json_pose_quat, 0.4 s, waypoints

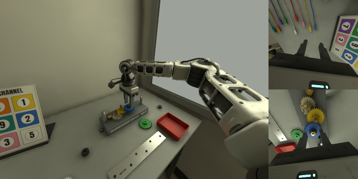R 508 -194 103, 0 0 -100, 98 20 0, 42. L 382 366 182, 0 1 -100, 98 -21 0, 40. Base. Camera 122 -40 412, 79 -39 -47, -44 -90 0
{"right": {"position": [0.508, -0.194, 0.103], "rotation": [0.000, -0.632, -0.775, 0.002], "gripper": 0.042}, "left": {"position": [0.382, 0.366, 0.182], "rotation": [0.004, -0.777, -0.630, -0.002], "gripper": 0.040}, "base": [0.000, 0.000, 0.000]}

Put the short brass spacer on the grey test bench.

{"right": {"position": [0.508, -0.195, 0.103], "rotation": [-0.001, -0.632, -0.775, 0.001], "gripper": 0.002}}
